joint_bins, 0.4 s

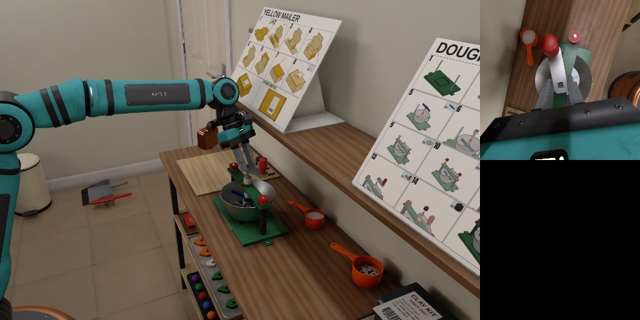R joints -12 15 82 -24 74 -107, 847 81 190, 23 -35 -91, -83 -56 0, 26. Base. Camera 557 -900 722, 23 86 -45, 96 -27 -2

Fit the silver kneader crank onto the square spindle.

128 128 132 128 122 128 1 128 128 128
